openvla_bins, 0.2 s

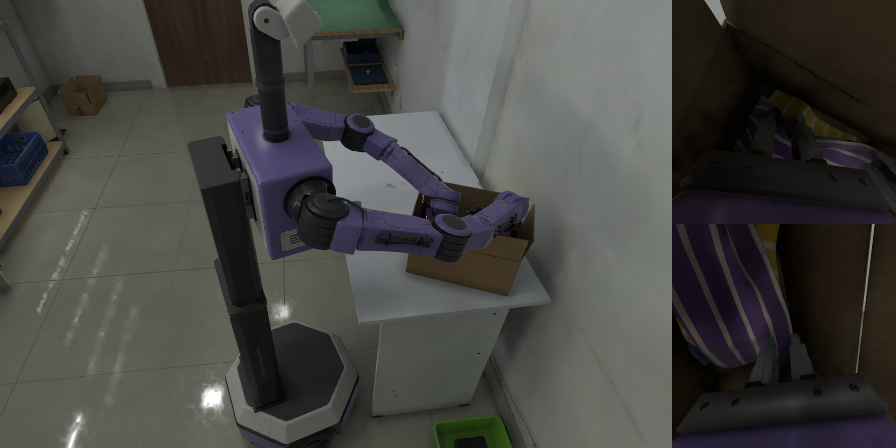R 509 58 1415, 10 50 86, 31 -84 45, 20. L 341 23 1455, 13 44 89, 99 -6 -11, 26. Base. Camera 1102, -1 -73 -68

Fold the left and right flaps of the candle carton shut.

129 125 130 133 129 126 55 128 127 129 129 128 128 70 128 128 128
